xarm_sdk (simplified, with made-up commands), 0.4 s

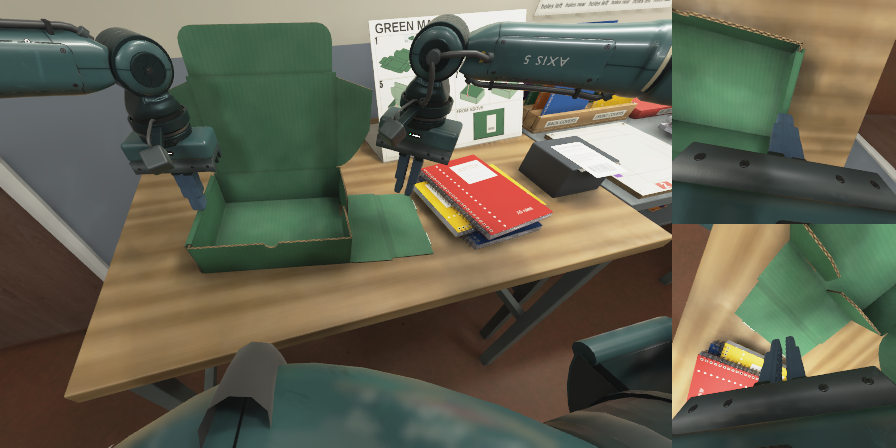R 451 -229 91, 0 3 -100, 65 76 2, 7. L 504 118 86, 0 1 -100, 16 99 1, 0. Base. Head -14 46. Camera 106 -20 397, 67 -17 -72, -24 -97 0
right.set_servo_cartesian([451.3, -228.9, 91.5, 178.6, -1.0, 139.2])
right.set_gripper_position(57)
left.set_servo_cartesian([504.0, 117.8, 85.7, 179.4, 0.2, 170.9])
left.set_gripper_position(0)
base.move(0.0, 0.0, 0.0)
head.move(-14.0, 46.2)

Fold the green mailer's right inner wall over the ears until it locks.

right.set_servo_cartesian([446.9, -264.3, 71.0, 179.2, -0.2, 156.5])
right.set_gripper_position(4)
left.set_servo_cartesian([504.5, 119.1, 74.6, 179.3, -0.1, 170.9])
base.move(-0.1, 0.0, 0.0)
head.move(-13.9, 46.0)
